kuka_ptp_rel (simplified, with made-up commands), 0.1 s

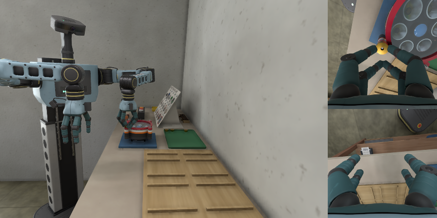R joints 103 41 -99 95 -81 87 102, 501 -164 162, 2 1 -100, -66 75 -1, 87, tips 19 -52 131, 19 52 131, -19 52 131, -19 -52 131. L joints 97 40 -98 108 -86 85 139, 441 119 122, 0 0 -100, 33 94 0, 17, tips 20 16 130, 19 -17 130, -19 -3 130, -19 6 130. Torso joints 704. Base. Camera 1146 -446 422, -62 75 -23, 76 65 5

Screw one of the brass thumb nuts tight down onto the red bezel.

R: GRIP(87.7)
L: PTP_REL {A1 0.02, A2 -0.21, A3 0.10, A4 0.45, A5 0.05, A6 0.08, A7 -10.59}
L: GRIP(2.0)
